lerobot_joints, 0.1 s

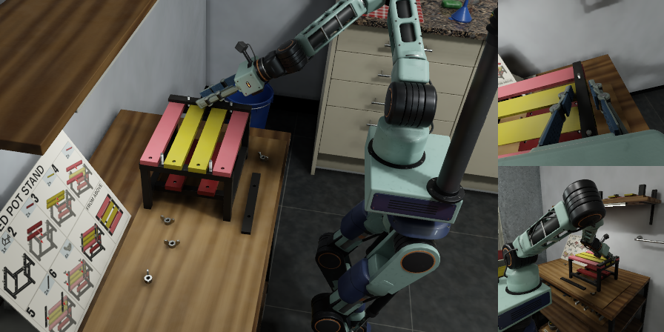R joints 86 60 83 137 43 -39 89, 565 -106 206, 82 1 -58, 0 -100 -1, 39. Torso joints 378. Base. Camera 279 1202 1064, 9 -77 -64, -99 -16 5
{"j1.pos": 85.9, "j2.pos": 59.6, "j3.pos": 83.3, "j4.pos": 136.5, "j5.pos": 42.6, "j6.pos": -38.8, "j7.pos": 89.2, "grip.pos": 28, "t1.pos": 377.8, "forward.pos": 0.0, "left.pos": 0.0, "turn_left.pos": 0.0}

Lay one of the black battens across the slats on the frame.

{"j1.pos": 89.2, "j2.pos": 54.8, "j3.pos": 87.2, "j4.pos": 137.1, "j5.pos": 47.9, "j6.pos": -35.8, "j7.pos": 88.3, "grip.pos": 28, "t1.pos": 377.9, "forward.pos": -0.2, "left.pos": 0.2, "turn_left.pos": 0.0}
